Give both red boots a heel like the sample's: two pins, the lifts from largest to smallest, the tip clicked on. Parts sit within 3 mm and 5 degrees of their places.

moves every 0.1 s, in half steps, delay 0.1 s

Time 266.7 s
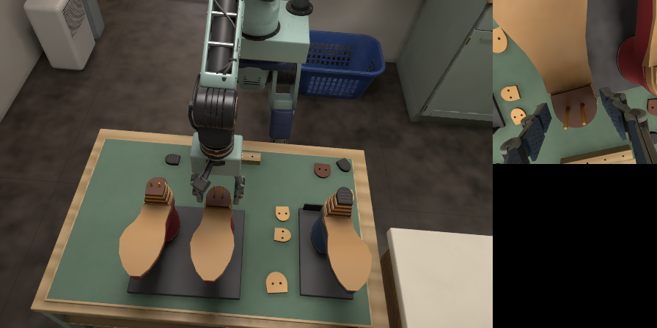C555 R494683356500600500400500505070e503577436

hold
R500494500
R499486498500498500500
R501476490500496500500
R504468479500496500500
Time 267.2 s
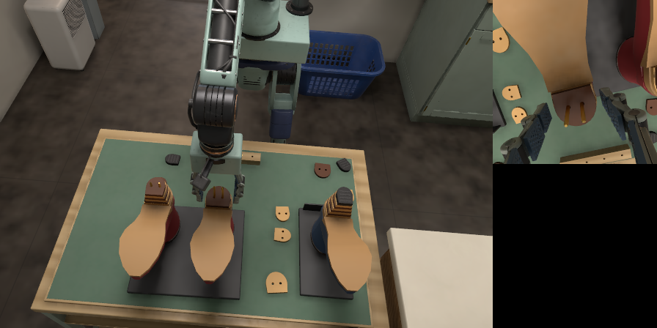C555 R494680355500600500400500503070e503577437

R516464460497496499500
R535466449496498500500
R565474457494506501500
R590482467491514501500
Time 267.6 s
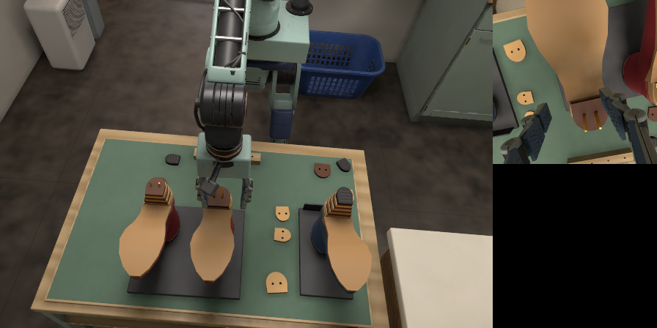C555 R502673346500600497400500504070e507580433

R597498472488514500500
R590522472489508502500
R570554461489502502500
R546578452490494499500
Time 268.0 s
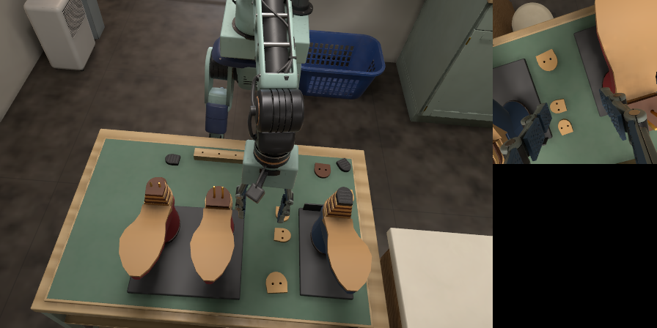C555 R521678339498599489401499510070e517582430

R530596449492490498500
R525604448491488501500
R525602448491486501500
R524594451493486500500
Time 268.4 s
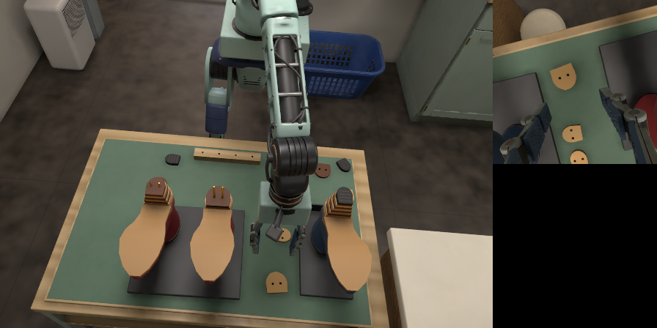C555 R528700328499599484400500502070e520598421

R519578458495488499500
R517560469496490500500
R510540482497494499500
R505524492497496499500
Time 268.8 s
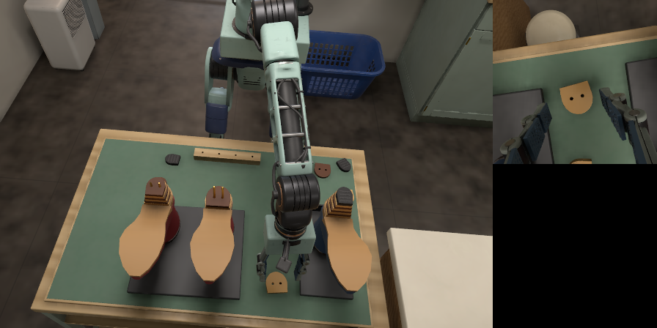C555 R532713321501598482400500495070e522613416

R499512498
hold
hold
hold
R497510499
